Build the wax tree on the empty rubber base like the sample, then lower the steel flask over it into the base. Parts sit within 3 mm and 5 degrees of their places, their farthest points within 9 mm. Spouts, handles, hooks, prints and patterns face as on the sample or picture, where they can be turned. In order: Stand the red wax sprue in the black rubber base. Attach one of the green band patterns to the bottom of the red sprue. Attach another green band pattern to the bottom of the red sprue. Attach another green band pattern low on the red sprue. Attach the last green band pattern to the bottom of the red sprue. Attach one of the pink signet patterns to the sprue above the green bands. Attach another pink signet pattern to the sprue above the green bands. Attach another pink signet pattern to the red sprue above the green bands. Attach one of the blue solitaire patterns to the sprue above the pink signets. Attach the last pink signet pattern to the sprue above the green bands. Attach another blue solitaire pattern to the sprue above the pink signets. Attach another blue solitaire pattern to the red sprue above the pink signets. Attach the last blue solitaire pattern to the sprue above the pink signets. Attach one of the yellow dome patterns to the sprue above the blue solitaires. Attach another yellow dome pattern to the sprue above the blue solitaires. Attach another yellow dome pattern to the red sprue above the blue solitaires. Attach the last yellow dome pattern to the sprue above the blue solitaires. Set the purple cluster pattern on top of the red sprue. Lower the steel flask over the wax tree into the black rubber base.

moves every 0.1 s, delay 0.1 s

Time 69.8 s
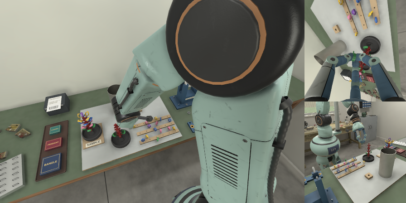C547 R468638348485588545443529423000t500490646i505502645m494504647e517514285

R494511494506484495500
R494511494506484495500
R494514493507482495500
R493517492508481494500
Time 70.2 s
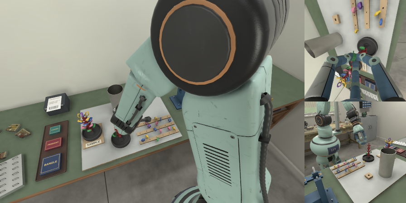C547 R465644345480585548466540415000t500489646i505502645m494504647e513516287

R491522490509478493500
R490526490510475493500
R491528490511476493500i493497496m509494495
R492527492510479494500t500506497i492496495m510494494
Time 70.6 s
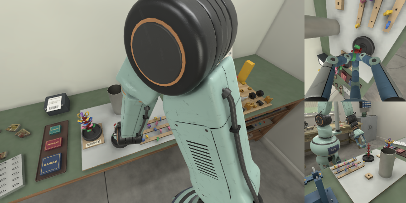C547 R462652341473581551497553415000t500489646i505502645m494504647e505521292

R493524496507484495500t500507496i491495494m511493493
R495519500504490497500t500506497i492496495m510494494
R498510501t500505498i494497497m508495495
R500503500501499500500
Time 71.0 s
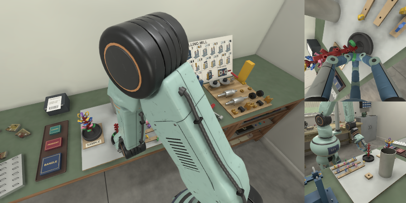C547 R458664339465577553525562426000t500490646i505502645m494504647e495530299

hold
Ri493497496
hold
R498500500 B500499500
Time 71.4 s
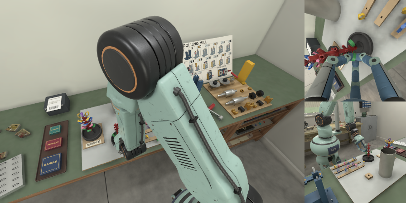C547 R458665339464577553526563427000t500489646i505502646m494505647e494531300

R496500499 B499496500
R494500497 B499493500
R492500496 B498491500
R490500496 B498489500
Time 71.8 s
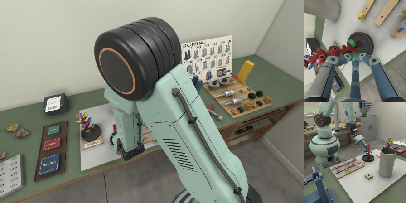C547 R456665338464577553526563427000t500489646i505502646m494505647e493531299

R488500495 B497487500
R487500495 B497486500
R487500494 B497485500
R488500494 B498486500
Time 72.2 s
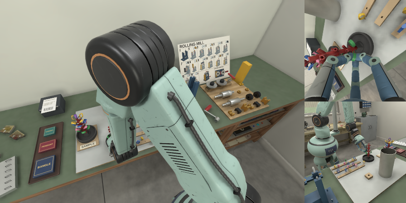C547 R451665336464577553526563427000t500489646i505502646m494505647e490531297

R488500495 B498487500
R489500495 B498489500
R491500496 B498490500
R493500497 B498493500
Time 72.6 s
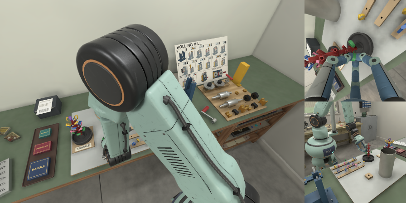C547 R446665333464577553526563427000t500489646i505502646m494505647e488532294

R496500498 B499495500
R498500499
R499500500
hold
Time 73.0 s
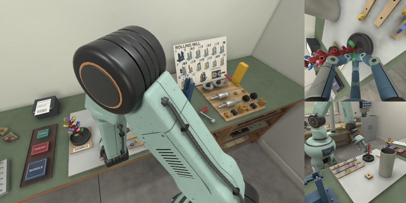C547 R444665333464577553526563427000t500489646i505502646m494505647e487532294

hold
hold
R498500498498499502500
R496501497496499504500
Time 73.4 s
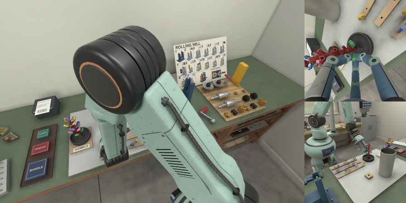C547 R444665333464577553526563427000t500489646i505502646m494505647e487532294

R497501498
R498501500
R499502502
R499504503
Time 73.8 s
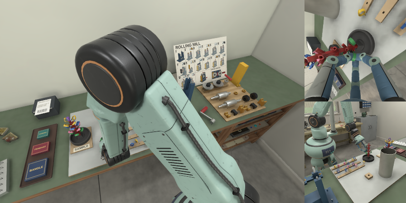C547 R443665332461577550525561425000t500489646i505502646m494505647e488532295

R499505503499499501500
R500506502
R500508502t500506497i492496495m509494494
R500509503499500500500i491496495m510493493
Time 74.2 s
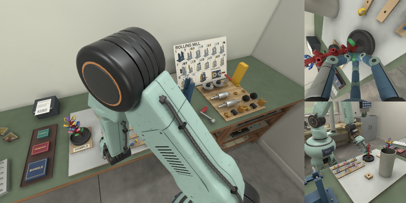C547 R443667333459577549525561425000t500489646i505502646m494505647e487533296

R500508503t500508496i490495494m511492492
Rm511492493
R500503502
R500500502
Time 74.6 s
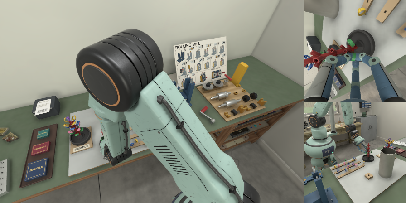C547 R443667333459576550524562425000t500489646i505501645m494505646e486534297

R500499502
hold
Rt500508497
hold
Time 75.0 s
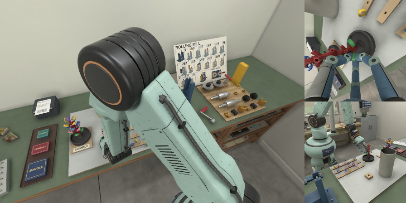C547 R443667334459577549525561424000t500489646i505501645m494505646e487534297

hold
R499503500498501501500
R499505501497502502500
R500507501496503502500
R500508501496503501500
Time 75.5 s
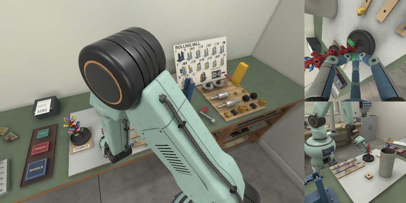C547 R442667334459577548522560423000t500489646i505501645m494505647e487534297

R500508502
R499507502497500500500
R499504502
R499500502498500499500
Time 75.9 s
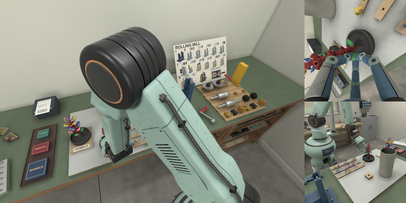C547 R442667334458578547519558421000t500488646i505501645m494504646e487534298

hold
hold
R500501500
hold
hold
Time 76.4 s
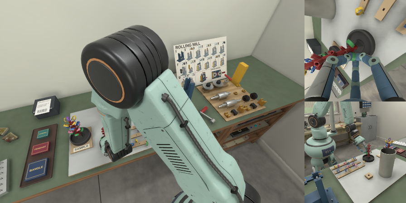C547 R443667334458578546519557420000t500489646i505501645m494504647e488533297

R500503500
R500505501500500499500
R500507501499501498500
R500509501499501498500
R500509501
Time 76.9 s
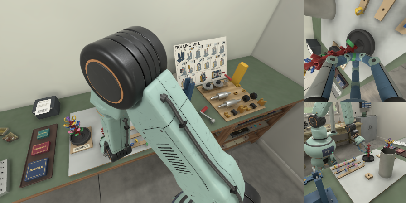C547 R442667334459578547519558421000t500488646i505501645m494504647e488534298

R500508501498500498500
R499504502
R499501502
R500501502
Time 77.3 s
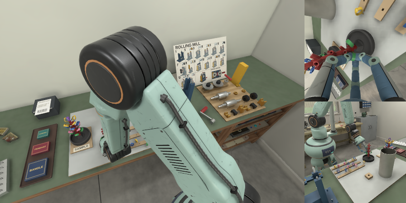C547 R442667334460579547520557421000t500488646i505501645m494504646e488533297

R500501501
hold
hold
R501501501498498500500
R501501502496496501500t500508496
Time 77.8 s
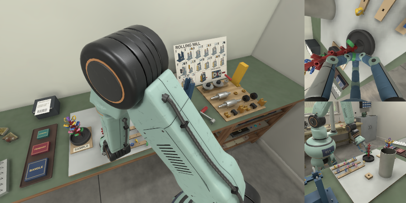C547 R442667334460579546520557420000t500489646i505501645m494504647e488533297

R501501501497497500500t500506497i494498496m507495495
R501501500t500502499i500502499m500499498
Rt500499500i505505501m496501500
Rm496501500
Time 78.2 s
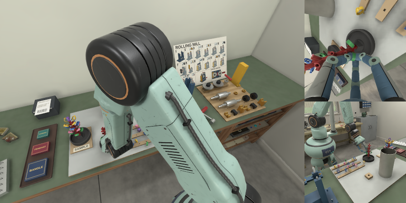C547 R443667334458580543523555419001t500488646i506502645m494505646e490532298

hold
R500500501t500498500i504503501m496501500
R500500500
R500499499t500496500i504502500m496502500
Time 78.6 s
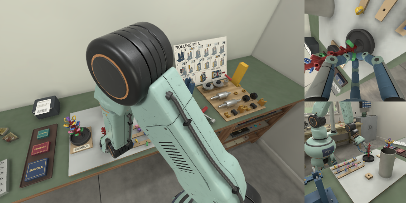C547 R443667334458580542523554419007t500487646i510506646m490506646e490532298

R500498499t500496500
R500497498t500494500i504502500m496502500
R501495497
R501493496t500496500
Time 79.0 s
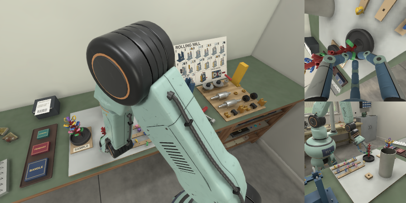C547 R443666333458581542523554419017t500483646i514508646m486508646e491532297

R501492495t500499500
R502491493t500502500
R506491492501498497500
R510491493503497493500
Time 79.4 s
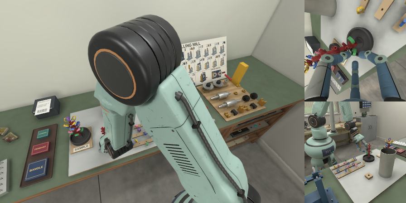C547 R444662331458580542523554419022t500480646i516509647m484509646e493529295

R512492496505496490500
R514495498506495488500
R515497499506494486500
R516498500506494485500
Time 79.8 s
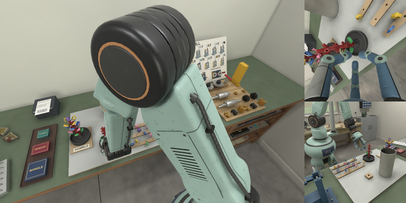C547 R449659329466583545535556425021t500482646i516509647m484509646e496525291

R516498501506493485500
R518498502505492484500
R519499502504491483500
R520500503503490482500
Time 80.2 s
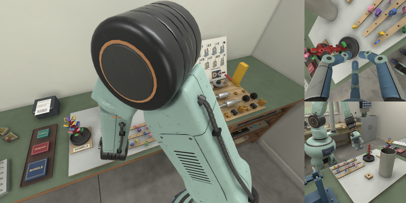C547 R457658330480584550555552434021t500482646i516509647m484509646e498523289

R523501504503489481500
R524502505502488481500
R526503505500487480500
R528503506498486480500
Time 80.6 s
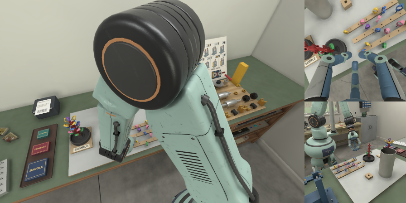C547 R467658331495586551577536447021t500482646i516509647m484509646e498523289

R529504507496484481500
R531506508495483481500
R530509508493484483500
R526512507492485486500
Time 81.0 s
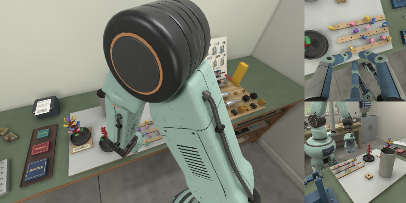C547 R480660335508588548594509466021t500482646i516509647m484509646e500523292

R519514505494489490500
R512513503496493494500
R505508501
hold
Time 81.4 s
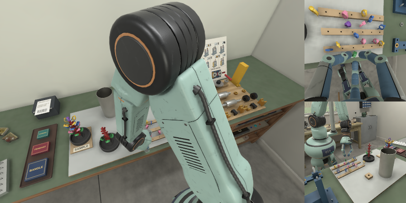C547 R489666337514590541598492483021t500482646i516509647m484509646e500526297

hold
hold
R505507500501499501500
R508513499502499501500
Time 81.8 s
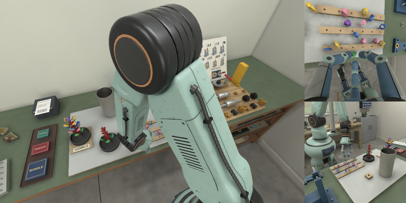C547 R489667337515590541598492483021t500482646i516509647m484509646e499526298

R506515500501499501500
R502513502
R501511502
R500508502t500504500i496498500m504498500
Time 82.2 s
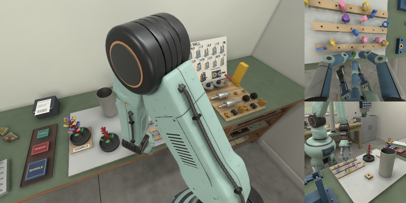C547 R491672337513589543599493485021t500482646i516509647m484509646e496531302

R500506502
R500504502t500504500i496498500m504498500
Rt500504500i495497500m504498500
Rt500504500m504498500
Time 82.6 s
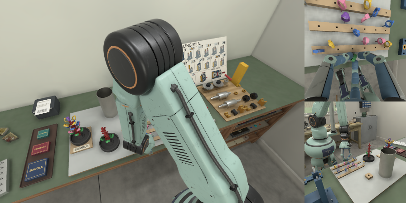C547 R492676338513589543599493484013t500485646i513508647m487507646e494533305

Rt500504500i496497500m504498500
Rt500504500i495497500m504498500
R500496500t500499500i495497500m505497500
R500492500t500499500i494497499m500500499
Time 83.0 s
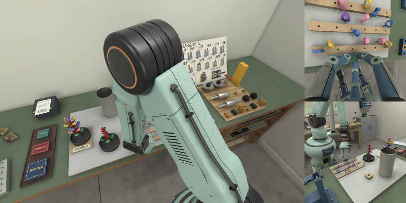C547 R491676338513589543599493484006t500489647i509505647m491506647e494533305

R500488499t500504498i495497496m504497497
R500485499t500508497i492495494m508495495
R500485500
R501488500
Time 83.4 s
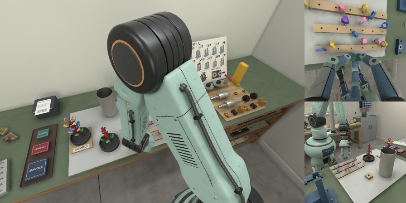C547 R491671338513589543599493484001t500490646i505504646m492505646e498529301

R500493500t500506497
hold
hold
R500500500t500507497
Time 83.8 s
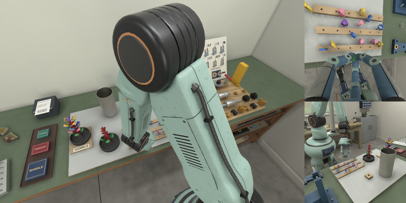C547 R491667338513589543599493485000t500490646i505504646m493504646e500526299

R500499500500501501500i493495495m507495495
R498494503500506502500
R495490506501512504500m508495495
R492490508501518506500t500507496
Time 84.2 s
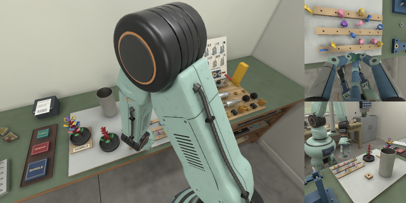C547 R491667338513590543598494483000t500490646i505504646m494505646e501526298

R490491509501523508500i492495495
R489493510502526509500m508494495
R488494511502528509500i492494495
R487495510502529510500t500508496i491494494m509494494
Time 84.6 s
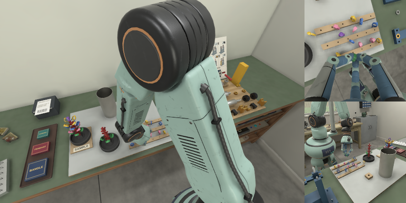C547 R487662342516590539587506450000t500491646i505504646m494505646e503524297

R487496509502528510500
R487496509501529510500
R487497509501529509500
R487497509501529509500
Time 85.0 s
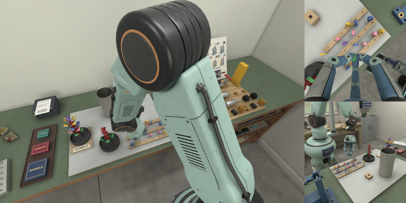C547 R481660346518592534555518419000t500491646i505504646m494505646e502525299

R487498509501529509500
R487498508501530508500
R487498507500529508500
R487498507500529508500
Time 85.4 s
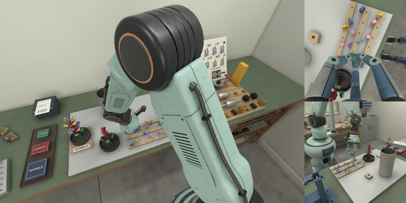C547 R476659350520595526512524404000t500491646i505504646m494505646e500528301

R487498507500530508500
R487498506499530507500
R487499506498529506500
R487499506498530506500
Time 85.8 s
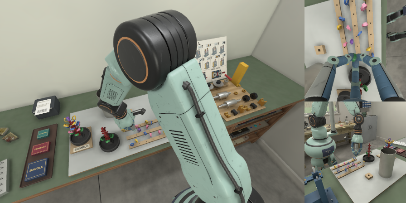C547 R470658352518597517466522409000t500491646i505504646m494505646e499530304

R487499506498529506500
R488500505497529505500
R487500505496530504500
R487500504496530504500
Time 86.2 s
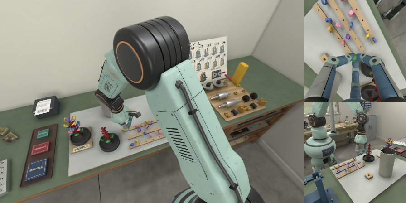C547 R465658354515599507432516428000t500491646i505504646m494505646e497533308

R487500504496530503500
R488500504495530502500
R488500504494529502500
R488500503493529502500
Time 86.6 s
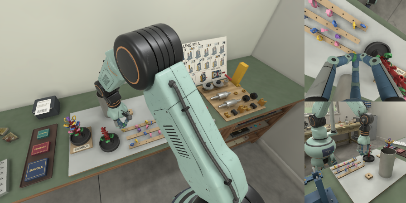C547 R459658356510599493404508472000t500491646i505504646m494505646e496538312

R487501503492529501500
R487501502492529499500
R488501502491529498500
R488502501490528498500
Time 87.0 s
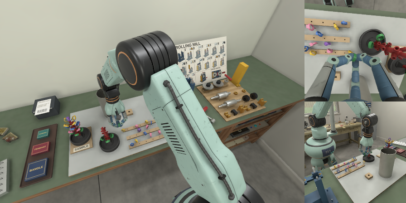C547 R453658356503598478401506515000t500491646i505504646m494505646e495543317

R488502501489528498500
R488502501489528497500
R488502500488527496500
R489503499487526495500
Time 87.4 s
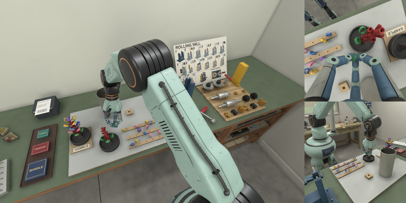C547 R448659356495594465414514549000t500491646i505504646m494505646e494550323

R490503499487524495500
R490503499487522495500
R490503498487520494500
R491504497487518494500
